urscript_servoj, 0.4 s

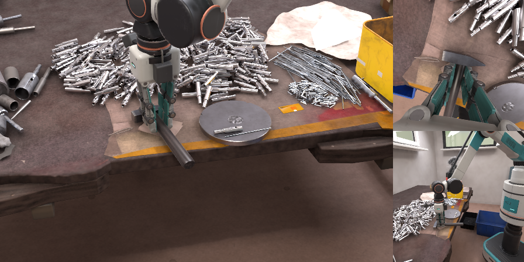R joints 12 63 147 0 90 19, 700 -136 25, 0 0 -100, -51 -86 0, 21. Torso joints 108. Camera 152 578 639, 43 -68 -59, -84 -54 1
servoj([0.2020, 1.1049, 2.5697, 0.0016, 1.5655, 0.3382])
rq_move(210)
set_torso([0.108])

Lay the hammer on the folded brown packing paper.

servoj([0.2014, 1.1124, 2.5739, 0.0013, 1.5648, 0.3389])
rq_move(255)
